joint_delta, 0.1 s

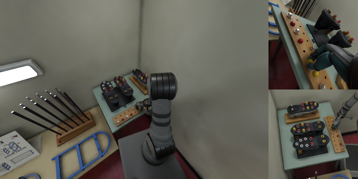R joints 1 20 -23 141 90 40 -146, 363 -28 809, 0 0 -100, 76 66 0, 12, tips 13 25 105, 21 49 106, 6 51 106. Torso joints 520. Base. Camera 14 134 1490, 63 -21 -75, -32 -95 0

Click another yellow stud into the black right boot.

R500500500500500500500488t501508497i499496498m500497498
